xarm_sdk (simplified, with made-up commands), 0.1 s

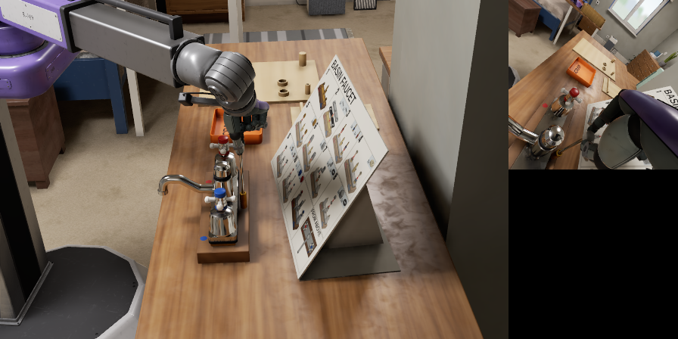R 658 -365 178, 1 2 -100, 6 100 2, 0, tips 16 36 121, 16 61 122, 7 33 70, -8 29 64, -17 31 56. Camera 832 -1480 824, -11 84 -53, 99 11 -4
arm.set_servo_cartesian([657.7, -365.0, 177.6, 178.7, 0.3, 176.5])
arm.set_gripper_position(0)
arm.move_thumb(15.8, 35.9, 121.4)
arm.move_index(15.9, 61.0, 122.0)
arm.move_middle(6.8, 32.7, 70.1)
arm.move_ring(-8.2, 28.5, 64.1)
arm.move_little(-17.2, 31.0, 56.5)

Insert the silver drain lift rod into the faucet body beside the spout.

arm.set_servo_cartesian([657.7, -364.7, 174.7, 178.7, 0.3, 176.6])
arm.move_thumb(18.1, 50.9, 115.4)
arm.move_index(17.8, 46.7, 118.1)
arm.move_middle(6.9, 32.7, 70.1)
arm.move_ring(-8.7, 28.7, 62.5)
arm.move_little(-16.4, 30.8, 57.8)
